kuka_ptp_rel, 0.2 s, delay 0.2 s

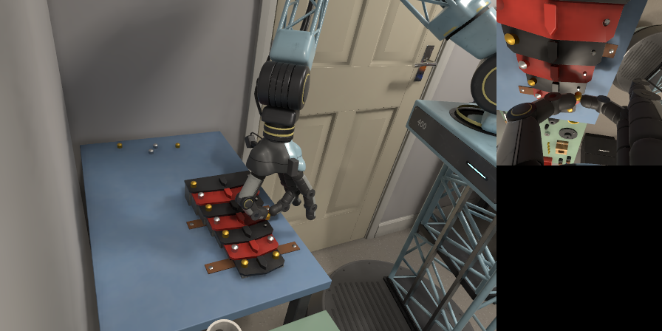R joints 42 55 59 126 -66 39 -140, 567 98 61, -1 16 -99, -92 -38 -5, 6, tips 0 -17 158, 30 101 174, 0 12 160, -30 94 176. Torso joints 525. Camera 743 665 555, -17 -83 -54, -99 13 11

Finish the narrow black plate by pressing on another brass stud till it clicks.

PTP_REL {A1 -0.53, A2 0.37, A3 -0.75, A4 -0.08, A5 -0.72, A6 -0.49, A7 0.50}
GRIP(0.0)
